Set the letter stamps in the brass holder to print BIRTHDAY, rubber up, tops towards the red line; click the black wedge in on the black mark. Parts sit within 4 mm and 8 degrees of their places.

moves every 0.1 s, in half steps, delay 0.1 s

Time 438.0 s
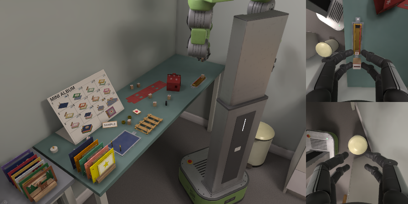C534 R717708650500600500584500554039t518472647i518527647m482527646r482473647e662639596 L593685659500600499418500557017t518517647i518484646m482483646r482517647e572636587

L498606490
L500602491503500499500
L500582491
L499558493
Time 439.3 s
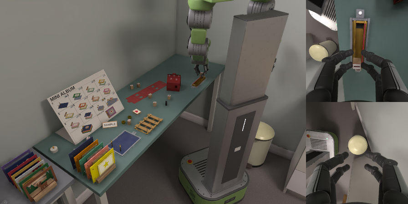C534 R717708650500600500584500554039t518472647i518527647m482527646r482473647e662639596 L593712658500600500418500557017t518517647i518484646m482483647r482517647e571644584

L505502516
L509502522
L510506521
L506512514
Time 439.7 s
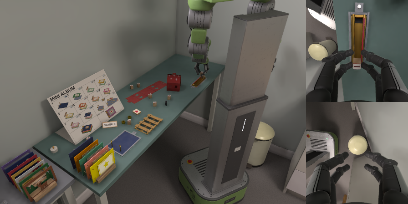C534 R717708650500600500584500554039t518472647i518527647m482527646r482473647e662639596 L595713662500600500418500557017t518517647i518484646m482483647r482517647e573642589

L502518505
L499520502
L500522500
L501522498
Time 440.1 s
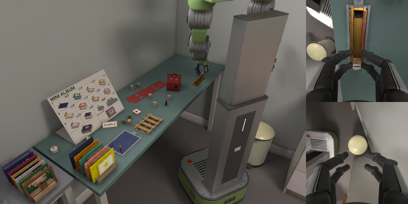C534 R717708650500600500584500554039t518472647i518527647m482527646r482473647e662639596 L596717664500600500418500557017t518517647i518484646m482483647r482517647e574641591

L501518498
L501514498
L501512498
L498506499
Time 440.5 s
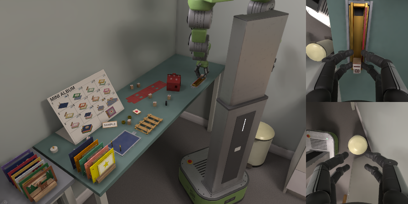C534 R717708650500600500584500554039t518472647i518527647m482527646r482473647e662639596 L596721664500600500418500557017t518517647i518484646m482483647r482517647e574641592

L499502497
L499500497
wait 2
Lt500506500i500494500m500501497r500497498
Li500493500m500500497r500499498
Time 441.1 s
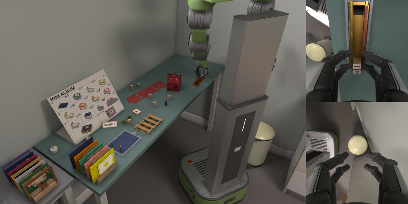C534 R717708650500600500584500554039t518472647i518527647m482527646r482473647e662639596 L596722664500600500418500557017t518517647i518484646m482483647r482517647e574641592

Lm500499498r500500498
Lm500499499r500501499
Lm500498500r500501500
Lm500497501r500502500
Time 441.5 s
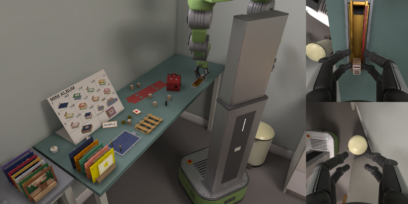C534 R717708650500600500584500554039t518472647i518527647m482527646r482473647e662639596 L596722664500600500418500557029t518523647i518477646m482481644r482518645e574641592

Lm500497502r500503501
Lm500497502r500504501
hold
Lr500502501
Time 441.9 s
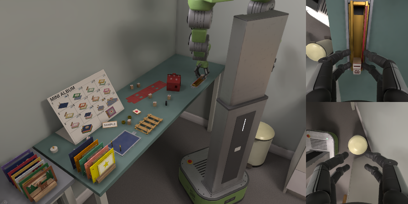C534 R717708650500600500584500554039t518472647i518527647m482527646r482473647e662639596 L596722664500600500418500557030t518523647i518477646m482477646r482521646e574641592

hold
R490498502500498500500 L499496497t500505500i500496500m500495500r500505500
R474500507500496500500 L499490497
R444504519500488500500 L499478497i500496500m500496500r500504500
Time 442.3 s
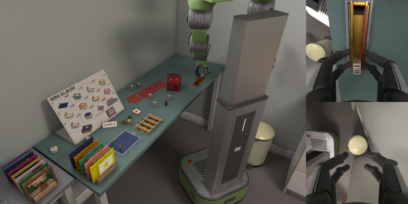C534 R715709651500600500583500555039t518472647i518527647m482527646r482473647e661639596 L596721664500600500418500557036t518526647i518474646m482474647r482526646e574641591

R412506532500480500500 L498466499
R390508541502474501500 L489454495500498500500
R380510543502470501500 L471448486498492499500
R376510543502466501500 L446444478498484499500
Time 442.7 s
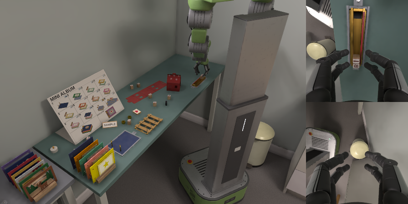C534 R690711661501600500570500572039t518472647i518527647m482527646r482473647e655640593 L592710662500600500416500554039t518527647i518472646m482472647r482527646e572642588

R375508540502464501500 L417446465500474500500
R371508534501460503500 L394448456500466500500
R371506525501458503500 L389450454499462502500
R369506515501456503500 L389450454497458501500
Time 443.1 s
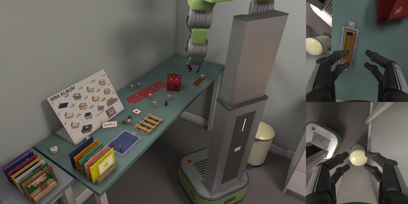C534 R666713667501600500549500587039t518472647i518527647m482527646r482473647e652640592 L573700655500600501406500535039t518527647i518472646m482472647r482527646e564645578

R369504504501456503500 L390450452497454501500
R369502495501454503500 L391452450497452501500
R369500486501452503500 L392454448499452502500
R372500474499452502500 L394466443499450502500
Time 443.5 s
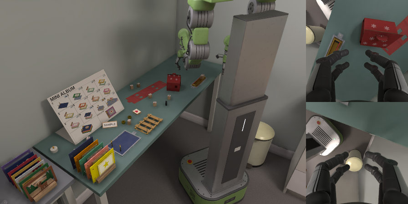C534 R638713667501600500517500599039t518472647i518527647m482527646r482473647e650640591 L550690645501600501400501501039t518528647i518472646m482472647r482527646e558644569

R376500463499452502500 L394482434497448501500
R382498450501452503500e494506490 L397494429497446501500
R388498433501450503500e499508484 L400502423497446501500e491500460
R397498420499450502500 L404512419497446501500
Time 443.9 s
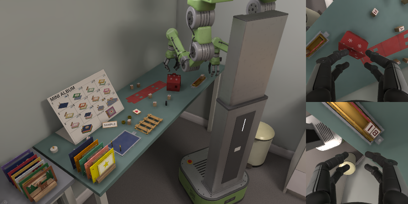C534 R613713657501600501481499598039t518472647i518527647m482527646r482473647e649641589 L528688630501600501407501463039t518528647i518472646m482472647r482527646e555645560

R402496413498450504500 L411528413499446502500
R407498409498452504500 L419540412498446504500
R408496407499452502500 L424542411497446501500
R408496407497452501500 L425540409497446501500
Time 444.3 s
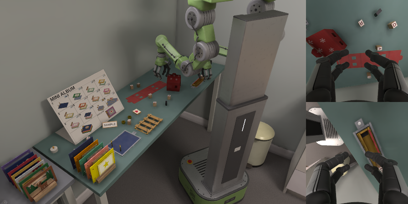C534 R592713638501600501447499585039t518472647i518527647m482527646r482473647e649640587 L510695612501600500429501429039t518528647i518472646m482472647r482527646e555648552

R408496407497454501500 L427538405499446502500
R406494406497456501500 L427534401499448502500
R407494404496458503500 L428532397499450502500
R406494406496458503500 L432528394496452503500
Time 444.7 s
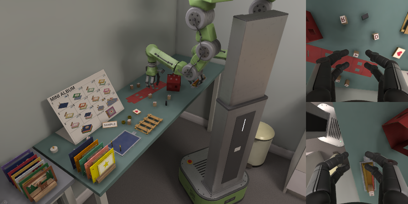C534 R572712618501600501423500563039t518472647i518527647m482527646r482473647e643640588 L494702591501600501461501408039t518528647i518472646m482472647r482527646e557651548

R406494406499460502500 L434524391496454503500
R400496414499464502500 L435520389499458502500
R388502429497466501500 L436516386499460502500
R384506442497470501500 L440512387497464501500
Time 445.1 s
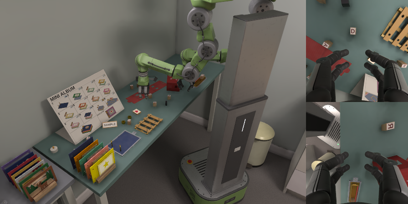C534 R550712600501600501408501540039t518472647i518527647m482527646r482473647e625638589 L480707568501600501492501400039t518528647i518472646m482472647r482527646e554652548

R384506451499474502500 L444508389497468501500
R396504462499480502500 L453506401497476501500
R419502471 L465502422
R447500480498498504500 L478500446
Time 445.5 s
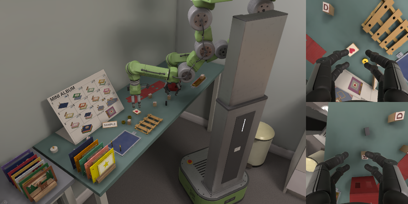C534 R527714591501600501404501527039t518472647i518527647m482527646r482473647e603632587 L468708546501600500509500400039t518528647i518472646m482472647r482527646e546651546

R474498489 L490498470
R491498496 L499498488
hold
L501498498
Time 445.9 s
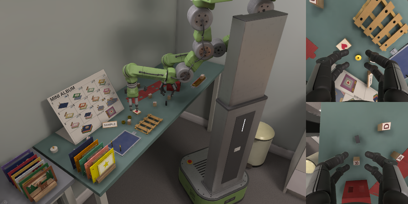C534 R525714590500600500404500527039t518472647i518527647m482527646r482473647e599630587 L468708544500600500509500400039t518528647i518472646m482472647r482527646e545651545

hold
hold
hold
hold
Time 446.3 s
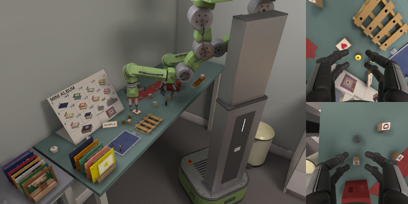C534 R524714590500600500404500527039t518472647i518527647m482527646r482473647e599630587 L467708544500600500509500400039t518528647i518472646m482472647r482527646e544651545

hold
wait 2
R504500500 L504498500
L506496501
R504498500
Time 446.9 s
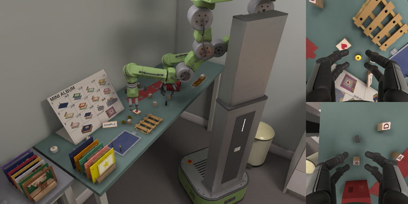C534 R524714590500600500404500527039t518472647i518527647m482527646r482473647e599631587 L468708544500600500509500400039t518528647i518472646m482472647r482527646e545651546

L503498499
hold
Rt500503500i500497500m500498500r500502500
R506506501t500503499i500496499m500497499r500503499
R507514504t500507498i500490498m500491498r500510498
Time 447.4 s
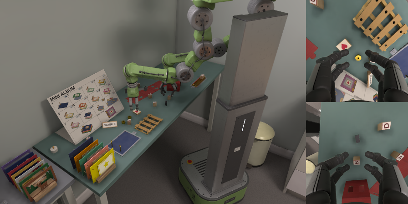C534 R525714590500600500404500527035t518474647i518526647m482526646r482474646e599631587 L468708544500600500509500400039t518528647i518472646m482472647r482527646e545651546

R509524504t500501500i500499500m500500501r500501500e499512502
R507532504500502500500t500505499i500494499m500494499r500506499e496514503 Le498496499
R505532503t500498501i500503501m500502501r500497501
R502524501r500498501
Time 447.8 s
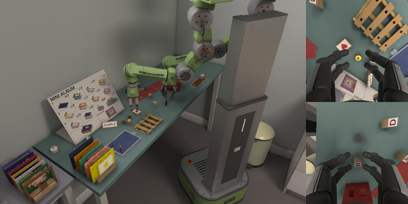C534 R526720591501600500404501527026t518478646i518521646m482521646r482479646e599633588 L468708544500600500509500400039t518528647i518472646m482472647r482527646e545650546

R503518499
R503508499t500499500
R503502499
hold
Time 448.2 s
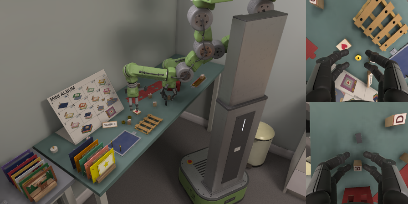C534 R526723591500600500404500527032t518476646i518524647m482524646r482476647e598633588 L468708544500600500509500400039t518528647i518472646m482472647r482527646e545651546

hold
Rt500505500i500495500m500495500r500505500
hold
Ri500495500r500505500
Rt500501500i500498500m500499500r500502500
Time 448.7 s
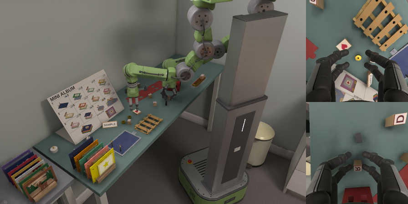C534 R526723591500600500404500527023t518481646i518519647m482519646r482481647e598633588 L468708544500600500509500400039t518528647i518472646m482472647r482527646e545651546

Rt500505499i500492498m500493498r500508498
Rt500501500i500499500m500499500r500501500
Rt500504499i500493498m500493498r500508498
Rt500508497i500488495m500486495r500514494
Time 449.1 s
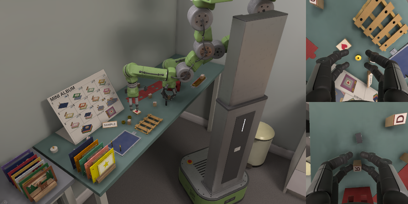C534 R526723591500600500404500527016t518483646i518515646m482518646r482483647e598633588 L468708544500600500509500400039t518528647i518472646m482472647r482527646e545651546

Rt500511495i500483492m500481492r500520491
Rt500497501i500506502m500499500r500499500
Rt500493503m500499501
Rr500499501
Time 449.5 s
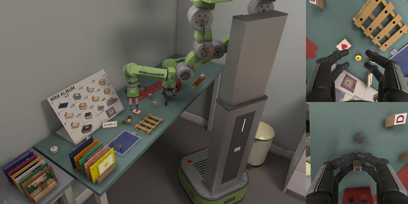C534 R526723591500600500404500527010t518485645i518512645m482518647r482482646e598633588 L468708544500600500509500400039t518528647i518472646m482472647r482527646e545651546

Ri500505502
R503496499
R503492499
R503482499m500498499r500502500
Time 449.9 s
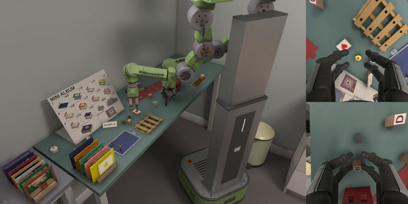C534 R526723591500600500404500527017t518483646i518517647m482518647r482482647e598633588 L468708544500600500509500400039t518528647i518472646m482472647r482527646e545651546

R503470499
R504456500r500503499
R508444502500502500500m500498499r500503499
R528448512500504500500
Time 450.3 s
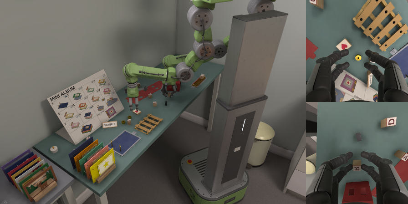C534 R526714591500600500404500528017t518483646i518517647m482518647r482482647e601633588 L468708544500600500509500400039t518528647i518472646m482472647r482527646e545651546

R564466532500506500500r500503499
R597486548500510500500m500497499
R608498556500512500500r500504499
R609502559501512498500
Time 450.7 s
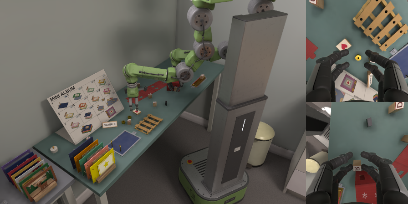C534 R543709600499600500406499534017t518483646i518517647m482518647r482482647e620637590 L468708544500600500509500400039t518528647i518472646m482472647r482527646e545651546

R607504563501512498500
R602506569501514498500r500504499
R593506578501516498500
R583506588501514498500m500496500e547510501
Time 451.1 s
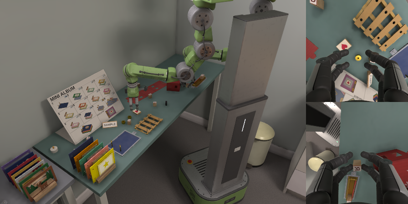C534 R565710615499600500410499544017t518483646i518517647m482518647r482483647e637639590 L468708544500600500509500400039t518528647i518472646m482472647r482527646e545650546

R574506597501514498500e529512505 L503498499e500502500
R569504604501514498500m500496499 Le502496501
R567504607501514498500r500504498
R566506605501512498500
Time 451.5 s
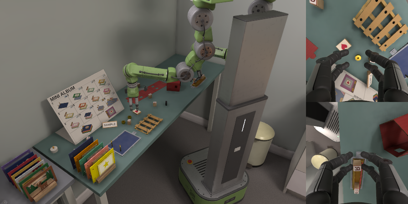C534 R581711640500600499415500553017t518483646i518517647m482518647r482483647e641640592 L468708544500600500509500400039t518528647i518472646m482472647r482527646e545650545

R564506601503510499500m500496498r500505498
R558504589503508499500m500495498
R546502570
R532502547
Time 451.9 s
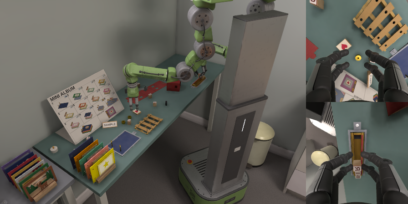C534 R591712656500600499418500557017t518483646i518517647m482517647r482483646e640641598 L468708544500600500509500400039t518528647i518472646m482472647r482527646e545650546

R521502526
R510500512r500505499
hold
hold
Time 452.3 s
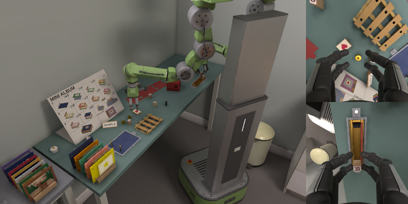C534 R593712660500600500418500557017t518483646i518517647m482517647r482483647e640641599 L468708544500600500509500400039t518528647i518472646m482472647r482527646e545650545

hold
hold
Rm500494499
R503498499m500494498
hold
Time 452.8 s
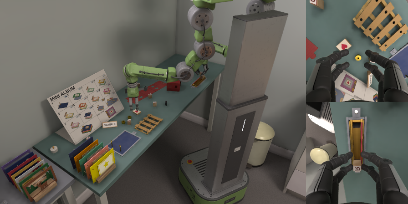C534 R593712660500600500418500557017t518483646i518517647m482517647r482483647e640641599 L468708544500600500509500400039t518528647i518472646m482472647r482527646e545650546

hold
hold
Rr500506498
hold
R501502498
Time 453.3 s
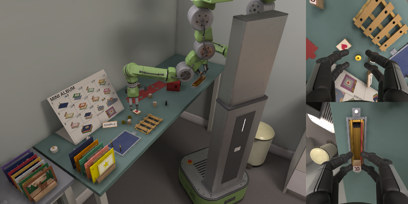C534 R593712660500600500418500557017t518483646i518517647m482517647r482483647e640641599 L468708544500600500509500400039t518528647i518472646m482472647r482527646e545650546

R499504497499502502500
R500506496
R500508496
R502514496
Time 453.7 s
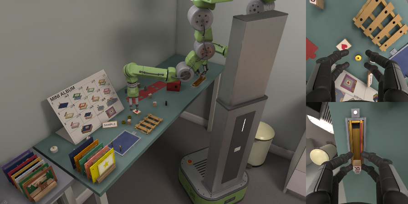C534 R593714659499600500418500558017t518483646i518517647m482517647r482483647e640641599 L468708544500600500509500400039t518528647i518472646m482472647r482527646e545650546

R503518499
R504520502r500507498
R504522502
R504522500
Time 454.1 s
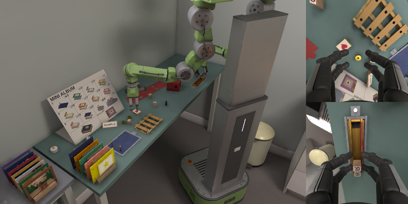C534 R593718659500600499418500558017t518483646i518517647m482517647r482483647e640642600 L468708544500600500509500400039t518528647i518472646m482472647r482527646e545650546

R503516499
R503512499m500494498
R502508501
R503506499
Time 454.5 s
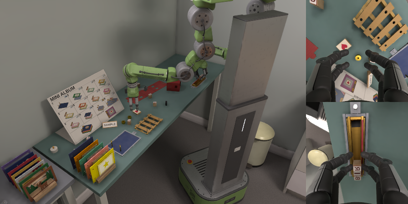C534 R593721660499600500418500558017t518483646i518517647m482517647r482483647e639643600 L468708544500600500509500400039t518528647i518472646m482472647r482527646e545650546

hold
R501502498
hold
hold
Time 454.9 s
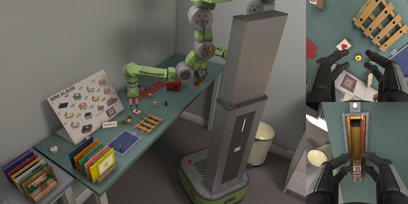C534 R593722660500600500418500558017t518483646i518517647m482517647r482483647e639643600 L468708544500600500509500400039t518528647i518472646m482472647r482527646e545650546

Rt500497500i500503500m500496498r500504497
Rt500494501i500506500m500501499r500500498
Rm500502499r500498498
R503498499m500502499r500498499
Rm500502499r500497500
